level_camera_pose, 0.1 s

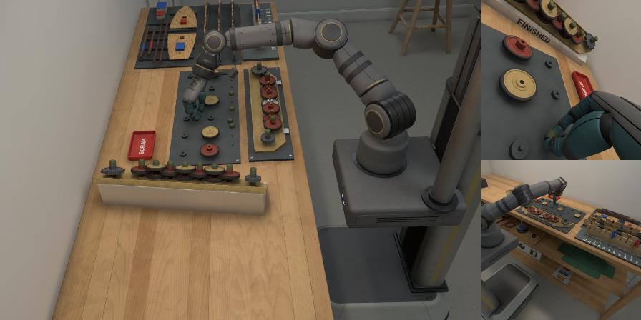R -157 829 1086, 0 100 0, -69 0 -72, 1, tips 14 30 105, 14 50 106, 5 38 55. Base. Camera 1673, -2 68 73, 100 4 0
R461707522500600500431500428001t500500500i500500500m500500500 B500500500

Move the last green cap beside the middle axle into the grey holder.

R461708522500600500431500428002t500499500i500501500
